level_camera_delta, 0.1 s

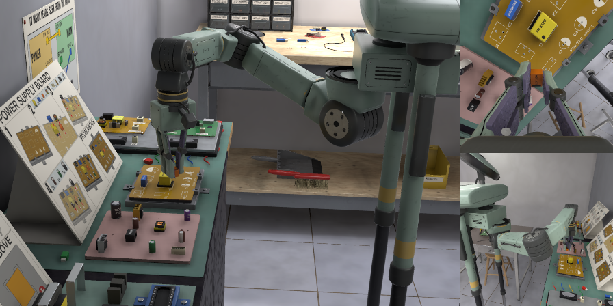R -111 576 1363, 0 100 -1, 85 0 52, 15. Base. Camera 669, 1 37 93, 100 -2 0

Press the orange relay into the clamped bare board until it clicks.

R488500551501542500493
